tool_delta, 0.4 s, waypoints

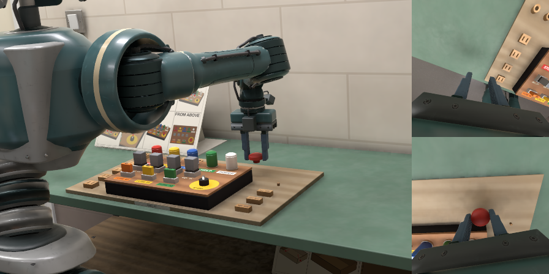R 92 463 1511, 0 100 0, 92 0 -39, 38. L -430 367 1622, 0 100 0, 92 0 -40, 38. Base. Camera 530, -2 26 97, 100 9 0

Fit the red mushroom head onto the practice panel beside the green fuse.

R442480444500500482495 L500500500 B500500500
